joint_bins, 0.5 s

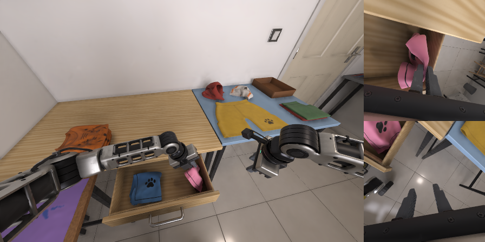R joints 48 72 -66 135 57 -80 3, 350 -258 913, 26 0 -96, 83 -51 23, 36. L joints 50 21 -79 96 56 -62 82, 395 -49 819, 9 -44 -89, 18 -87 45, 7. Torso joints 449. Base. Head 0 42. Camera 124 0 1329, 74 0 -67, 0 -100 0

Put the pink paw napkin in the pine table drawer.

128 128 128 128 128 128 128 83 111 153 130 135 129 156 109 10 128 128 128 128 128 128
